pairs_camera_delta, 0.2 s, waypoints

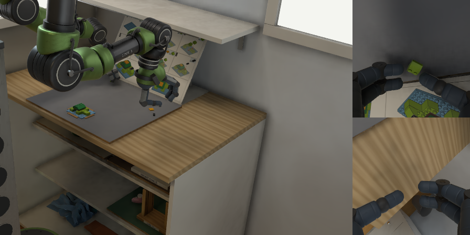R -34 -46 1467, 38 69 62, 82 -56 13, 20, tips 0 -19 129, 12 18 131, -12 18 131. L -247 -153 1903, 35 87 36, -26 -28 92, 20, tips 0 19 130, 12 -18 130, -12 -18 130. Base. Camera 779, 8 -88 -46

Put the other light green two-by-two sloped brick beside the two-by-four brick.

R: thumb thumb_x=+0 thumb_y=+0 thumb_z=+0 index index_x=+0 index_y=+0 index_z=+0 middle middle_x=+0 middle_y=+0 middle_z=+0 | L: position x=+0 y=+4 z=+2 grip=+1 thumb thumb_x=+0 thumb_y=+0 thumb_z=+0 index index_x=+0 index_y=+0 index_z=+0 middle middle_x=+0 middle_y=+1 middle_z=+0
